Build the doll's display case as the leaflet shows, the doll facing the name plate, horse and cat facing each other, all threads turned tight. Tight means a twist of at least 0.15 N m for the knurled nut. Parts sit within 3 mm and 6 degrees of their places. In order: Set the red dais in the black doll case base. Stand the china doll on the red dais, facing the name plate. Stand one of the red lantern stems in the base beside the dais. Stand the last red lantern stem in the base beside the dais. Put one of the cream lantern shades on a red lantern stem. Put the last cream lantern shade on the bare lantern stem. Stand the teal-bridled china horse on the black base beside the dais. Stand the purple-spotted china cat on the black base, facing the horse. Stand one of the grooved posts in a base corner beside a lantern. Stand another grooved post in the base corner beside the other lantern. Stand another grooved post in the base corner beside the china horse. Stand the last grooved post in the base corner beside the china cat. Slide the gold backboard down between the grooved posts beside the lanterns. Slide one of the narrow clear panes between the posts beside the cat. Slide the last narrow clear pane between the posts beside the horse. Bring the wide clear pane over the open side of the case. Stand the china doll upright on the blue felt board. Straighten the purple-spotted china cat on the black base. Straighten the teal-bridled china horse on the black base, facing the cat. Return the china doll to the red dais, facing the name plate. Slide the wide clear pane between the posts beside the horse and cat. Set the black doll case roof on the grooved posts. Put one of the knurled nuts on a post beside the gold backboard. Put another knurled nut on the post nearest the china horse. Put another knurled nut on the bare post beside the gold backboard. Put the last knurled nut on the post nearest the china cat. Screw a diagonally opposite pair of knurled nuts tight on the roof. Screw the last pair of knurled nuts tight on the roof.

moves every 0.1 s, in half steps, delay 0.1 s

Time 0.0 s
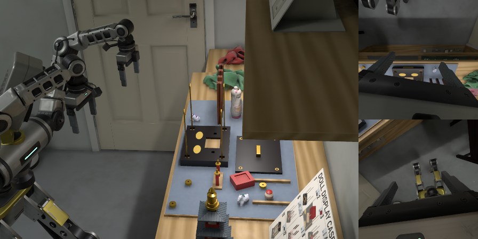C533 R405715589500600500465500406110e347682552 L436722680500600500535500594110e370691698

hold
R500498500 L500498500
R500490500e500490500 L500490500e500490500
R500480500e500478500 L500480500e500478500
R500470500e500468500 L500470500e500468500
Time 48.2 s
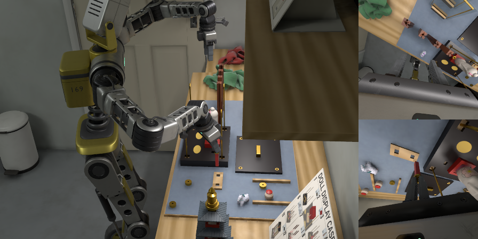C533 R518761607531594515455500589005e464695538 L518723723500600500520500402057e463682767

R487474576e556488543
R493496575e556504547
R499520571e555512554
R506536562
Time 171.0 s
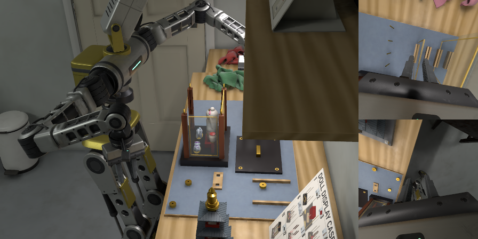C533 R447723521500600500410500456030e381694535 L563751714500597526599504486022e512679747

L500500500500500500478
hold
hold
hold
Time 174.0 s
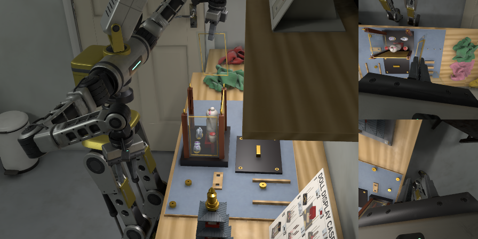C533 R447723521500600500410500456030e381694535 L517684684481598505527500596002e498648744

L470498453501478510500
L477520463501482510500
L489542479501490506500
L497550492500496502500e506508503
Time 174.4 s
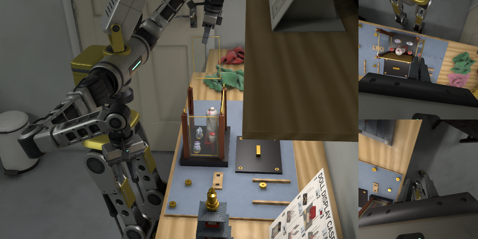C533 R447723521500600500410500456030e381694535 L512688676475597504514500599002e500647740

L500534498
hold
L500500500
hold
hold
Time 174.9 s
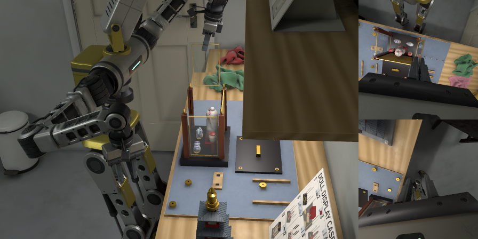C533 R447723521500600500410500456030e381694535 L512692676475597504514500599002e501648741

L500506500
L498512500
L498516500
L500514500
hold
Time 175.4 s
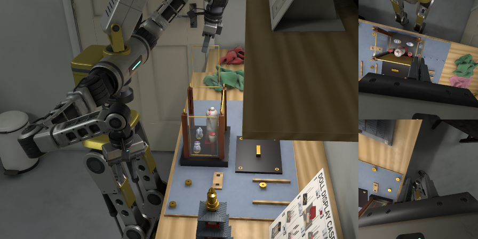C533 R447723521500600500410500456030e381694535 L512695676475597504514500599002e501649741

L500502500
hold
hold
L500526500
L500556500
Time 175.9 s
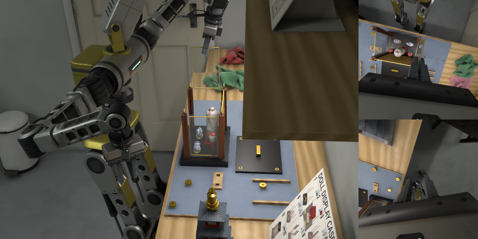C533 R447723521500600500410500456030e381694535 L512696676475597504514500599002e502650741

L500574500
L500582500e513522504
L500584500e514522502
L500584500e518524500
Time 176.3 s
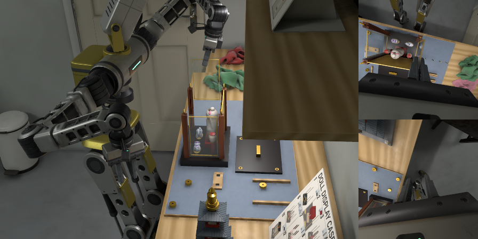C533 R447723521500600500410500456030e381694535 L512711676475597504514500599002e504654742

L500586500e520526497
L500584502e522538497
L500576502e522546501
L502564500
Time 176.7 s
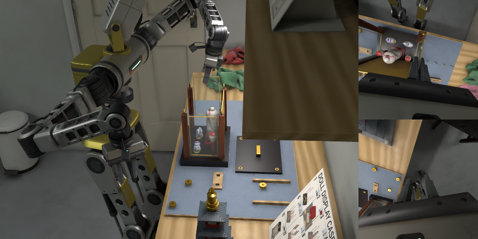C533 R447723521500600500410500456030e381694535 L512732676475597504514500599002e510663742

L500546500
L498532500
L500524500
L500520500
